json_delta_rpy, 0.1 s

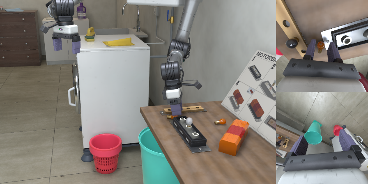R 536 -163 272, 0 0 -100, 0 -100 0, 94. L 396 304 44, -6 20 -98, 96 29 0, 38. Base. Camera 1413 699 532, -81 -47 -35, -51 86 2

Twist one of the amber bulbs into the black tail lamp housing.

{"left": {"position": {"x": -0.5, "y": 0.8, "z": -5.6}}}
